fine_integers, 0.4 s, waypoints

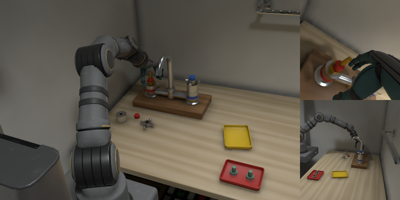R 633 135 115, 1 1 -100, 92 -39 0, 67, tips 11 1 104, 18 81 105, 3 81 105. Base. Camera -385 -404 763, 74 40 -54, 43 -90 -8
63335,13456,11542,-26159,-17369,-169,6691,1149,138,10449,1797,8104,10538,334,8073,10516,0,0,0

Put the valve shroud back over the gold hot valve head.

53480,13228,11836,-22847,-21561,-77,6648,1275,-39,10454,1766,7862,10542,334,7873,10516,2,1,2
